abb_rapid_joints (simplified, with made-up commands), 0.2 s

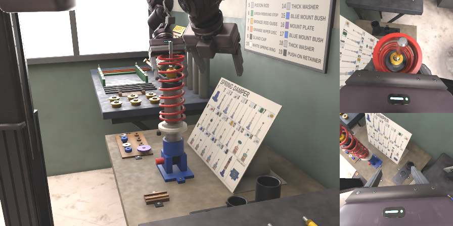R joints 104 71 -122 93 -40 25 -121, 545 -314 412, 29 52 -80, 87 -49 0, 83. L joints 67 40 -96 109 -36 -13 -110, 430 -36 341, 16 -60 -78, -97 -26 0, 84. Torso joints 945. Base. Camera 424 -1138 575, 0 95 -31, 100 -1 -3
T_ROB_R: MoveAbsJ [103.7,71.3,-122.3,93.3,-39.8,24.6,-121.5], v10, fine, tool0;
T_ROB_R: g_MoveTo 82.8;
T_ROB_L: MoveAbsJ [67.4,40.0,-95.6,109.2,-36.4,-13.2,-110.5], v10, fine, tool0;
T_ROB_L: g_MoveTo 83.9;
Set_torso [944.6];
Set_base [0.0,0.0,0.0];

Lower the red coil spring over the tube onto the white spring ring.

T_ROB_R: MoveAbsJ [103.7,71.4,-122.3,93.3,-39.8,24.6,-121.5], v10, fine, tool0;
T_ROB_L: MoveAbsJ [67.0,40.1,-95.8,108.9,-36.0,-13.2,-111.0], v30, fine, tool0;
T_ROB_L: g_MoveTo 72.6;
